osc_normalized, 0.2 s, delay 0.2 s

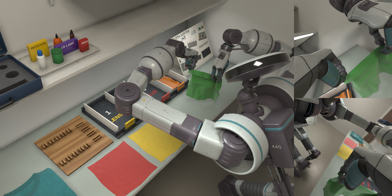R 440 -264 233, 0 0 -100, -4 100 0, 0, tips 21 40 152, 30 57 153, 6 55 152. L 626 -258 231, 0 -22 -98, -3 98 -22, 0, tips 18 -52 151, 30 -64 154, 6 -61 154. Base. Camera -143 965 1131, 53 -57 -63, -72 -69 2

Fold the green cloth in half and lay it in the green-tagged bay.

[-0.001, 0.074, 0.000, 0.000, 0.000, 0.000, 1.00, 0.000, 0.000, 0.000, 0.000, 0.000, 0.000, 0.000, 0.000, 0.000, 0.000, 0.076, -0.006, 0.000, 0.000, 0.000, 1.00, 0.000, 0.000, 0.000, 0.000, 0.000, 0.000, 0.000, 0.000, 0.000, 0.000, 0.000, 0.000]
